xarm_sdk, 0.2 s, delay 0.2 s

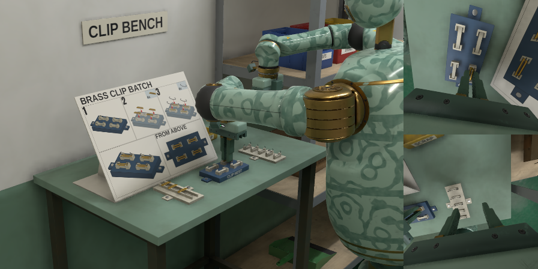R 561 -208 131, 0 -1 -100, 1 -100 1, 52. L 552 1 36, 0 0 -100, 100 1 0, 9. Base. Camera -453 1203 661, 64 -69 -33, -73 -68 0
right.set_servo_cartesian([561.1, -207.6, 131.1, 179.4, 0.1, 0.6])
right.set_gripper_position(404)
left.set_servo_cartesian([552.4, 1.3, 36.1, 179.9, 0.1, 90.5])
left.set_gripper_position(66)
base.move(0.0, 0.0, 0.0)

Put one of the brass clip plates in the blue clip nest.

right.set_servo_cartesian([561.1, -208.0, 131.0, 179.4, 0.1, 0.6])
left.set_servo_cartesian([553.4, 1.3, 36.7, 180.0, 0.4, 90.6])
left.set_gripper_position(144)
